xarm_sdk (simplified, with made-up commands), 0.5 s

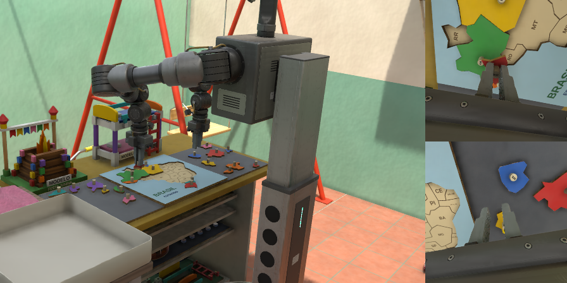R 451 -146 86, 6 0 -100, 7 -100 1, 21. L 469 191 85, 0 -1 -100, -100 -1 0, 11. Base. Camera -889 1477 798, 58 -75 -31, -78 -63 7
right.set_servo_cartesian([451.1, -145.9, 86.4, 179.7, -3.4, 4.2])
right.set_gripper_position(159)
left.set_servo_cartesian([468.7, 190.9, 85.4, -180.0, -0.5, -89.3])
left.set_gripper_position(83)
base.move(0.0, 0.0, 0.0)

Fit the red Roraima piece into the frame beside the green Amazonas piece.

right.set_servo_cartesian([432.2, -149.7, 84.9, 179.8, -2.3, -5.4])
left.set_servo_cartesian([494.3, 183.6, 84.7, -179.9, -0.7, -66.7])
left.set_gripper_position(0)
base.move(0.1, 0.0, 0.0)
